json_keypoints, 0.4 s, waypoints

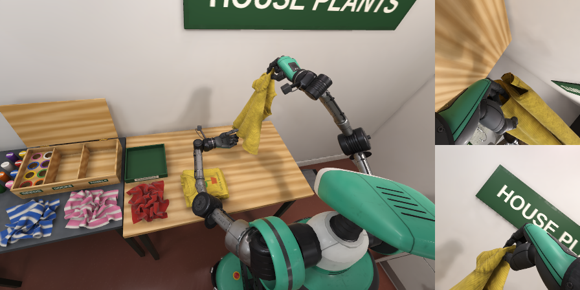R 618 22 566, 66 12 -74, 73 13 68, 0, tips 12 41 122, 17 54 124, 7 45 63, -10 43 56, -22 41 51. L 625 89 236, -14 -76 64, -28 65 71, 29, tips 15 -16 124, 15 -77 125, 6 -43 75, -10 -40 66, -21 -39 59. Base. Camera -17 449 971, 60 -24 -76, -25 -96 10
{"right": {"points": [537.8, 8.0, 654.8, 610.3, 21.1, 559.6, 624.8, 23.8, 573.1], "thumb": [12.2, 40.9, 122.4], "index": [17.2, 54.1, 124.3], "middle": [6.9, 45.3, 62.7], "ring": [-10.1, 43.3, 55.8], "little": [-21.7, 41.3, 51.3]}, "left": {"points": [641.8, 179.2, 158.7, 618.3, 104.5, 252.8, 632.2, 72.6, 218.2], "thumb": [15.1, -16.3, 124.2], "index": [15.0, -77.3, 125.4], "middle": [6.3, -43.4, 74.6], "ring": [-9.9, -40.4, 65.8], "little": [-21.0, -38.7, 59.4]}, "base": [0.0, 0.0, 0.000]}

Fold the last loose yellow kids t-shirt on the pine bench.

{"right": {"points": [537.7, 8.0, 655.0, 610.2, 21.1, 559.7, 624.7, 23.8, 573.3], "thumb": [18.8, 68.9, 108.4], "index": [22.0, 26.3, 108.7], "middle": [6.9, 45.4, 62.7], "ring": [-10.4, 43.2, 55.8], "little": [-21.3, 41.3, 51.4]}, "left": {"points": [642.1, 178.7, 159.6, 619.9, 101.5, 251.1, 631.6, 74.5, 221.8], "thumb": [15.1, -20.3, 123.7], "index": [15.0, -73.3, 124.9], "middle": [6.3, -43.4, 73.6], "ring": [-10.0, -40.4, 65.5], "little": [-20.7, -38.7, 59.6]}, "base": [0.0, -0.1, 0.000]}
